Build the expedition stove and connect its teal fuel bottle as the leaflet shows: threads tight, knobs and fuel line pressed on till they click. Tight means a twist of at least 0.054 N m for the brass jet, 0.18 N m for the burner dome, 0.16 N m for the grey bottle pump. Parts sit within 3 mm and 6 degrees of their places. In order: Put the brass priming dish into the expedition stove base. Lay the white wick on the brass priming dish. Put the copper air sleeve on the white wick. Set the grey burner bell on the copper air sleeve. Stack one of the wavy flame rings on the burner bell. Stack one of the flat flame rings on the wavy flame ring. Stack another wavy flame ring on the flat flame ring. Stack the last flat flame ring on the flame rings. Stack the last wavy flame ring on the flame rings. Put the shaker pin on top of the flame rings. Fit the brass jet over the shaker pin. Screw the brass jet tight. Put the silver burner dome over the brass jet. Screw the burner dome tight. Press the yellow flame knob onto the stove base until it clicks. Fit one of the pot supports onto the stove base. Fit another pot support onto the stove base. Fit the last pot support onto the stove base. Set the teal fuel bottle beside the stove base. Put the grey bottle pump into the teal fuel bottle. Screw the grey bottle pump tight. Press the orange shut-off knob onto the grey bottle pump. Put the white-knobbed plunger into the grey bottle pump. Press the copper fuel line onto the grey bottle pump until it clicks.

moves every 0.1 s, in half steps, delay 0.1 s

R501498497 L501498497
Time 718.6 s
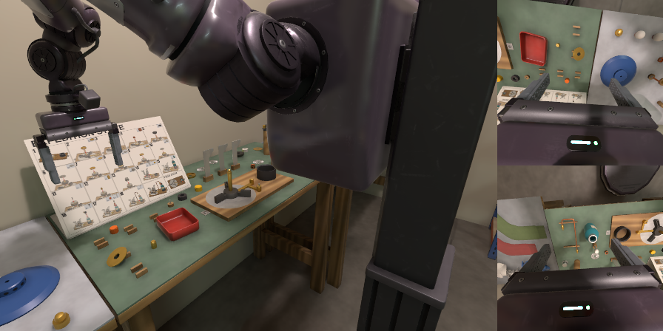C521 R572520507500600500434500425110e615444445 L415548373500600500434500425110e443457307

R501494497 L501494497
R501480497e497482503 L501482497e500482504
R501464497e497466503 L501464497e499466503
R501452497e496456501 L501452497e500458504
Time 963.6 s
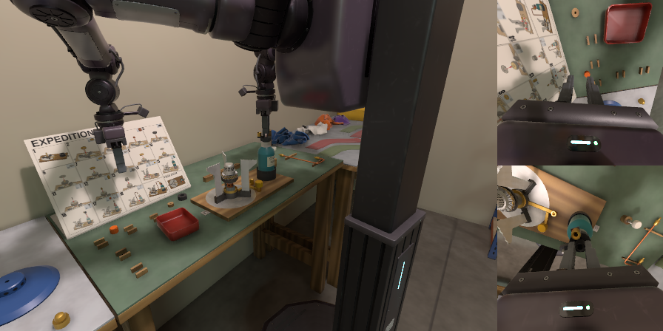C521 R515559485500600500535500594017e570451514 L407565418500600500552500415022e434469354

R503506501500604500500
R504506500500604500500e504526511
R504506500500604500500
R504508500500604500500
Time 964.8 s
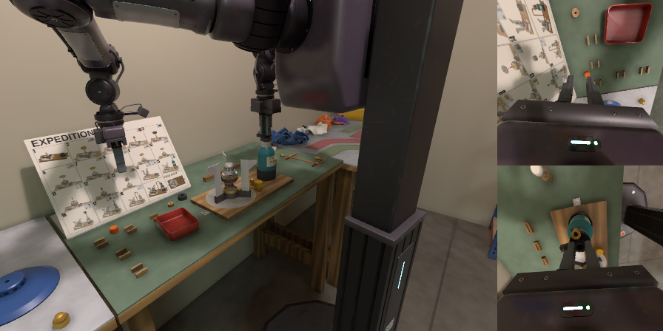C521 R514560485500600499568499427017e574464519 L407565418500600500552500415022e434469354

hold
hold
hold
R504496500e497490497
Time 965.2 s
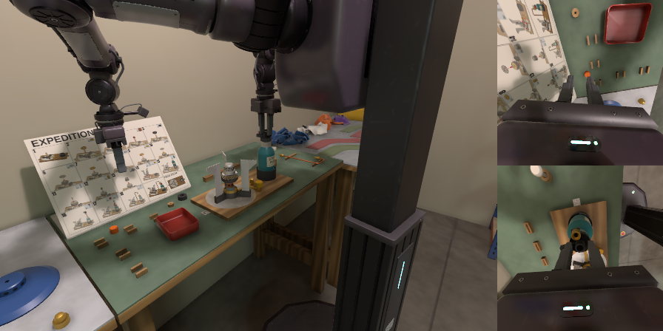C521 R515559485500600500568500427028e574464519 L407565418500600500552500415022e434469354

R504486500e498476494
R504474499501494502500e498462490
R504480499501458502500e496466489
R502494499500418500500e492476490
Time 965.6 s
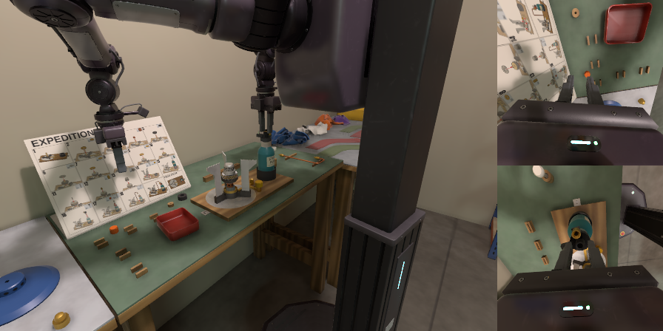C521 R515556485500600500570500428028e574458518 L407565418500600500552500415022e434469354

R502500499500400500500
R503498501500398500500
R504498500500400500500
R504500499501400502500
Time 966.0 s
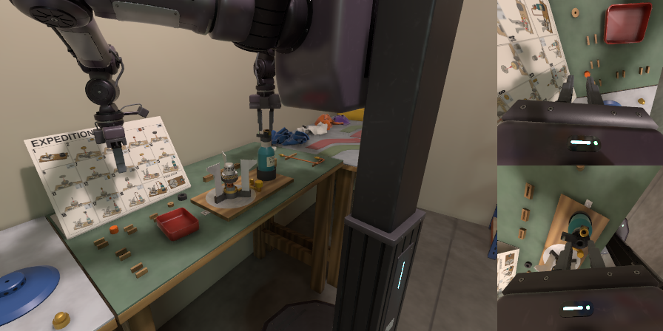C521 R515556485500600500600500490028e573454516 L407565418500600500552500415022e434469354

R504500499501398502500
R503498501502398499500
R502498499500398500500
R504500499500398500500
